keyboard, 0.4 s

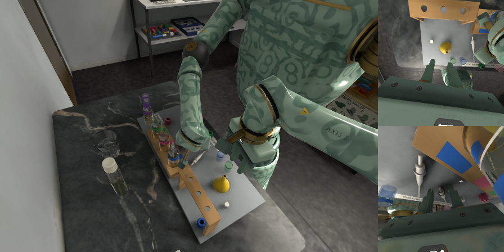R 52 580 434, 9 86 49, -98 0 19, 36. L 153 420 258, 0 100 0, -33 0 94, 30. Base. Camera 607, 4 74 67, 100 -6 0

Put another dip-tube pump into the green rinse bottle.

R> l1 x24
